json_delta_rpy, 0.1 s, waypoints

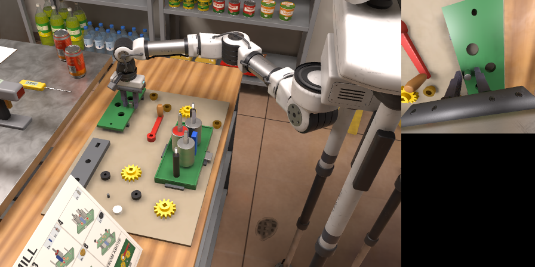R 837 -194 48, 0 0 -100, 100 0 0, 30. Base. Camera 372 836 938, 14 -72 -68, -98 -22 3

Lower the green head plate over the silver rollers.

{"arm": {"position": {"x": 0.2, "y": 0.0, "z": 0.7}, "rotation": {"roll": -0.3, "pitch": 0.1, "yaw": -0.4}, "grip": 0.00}, "base": {"forward": 0.2, "left": 0.2, "turn_left": 0.0}}
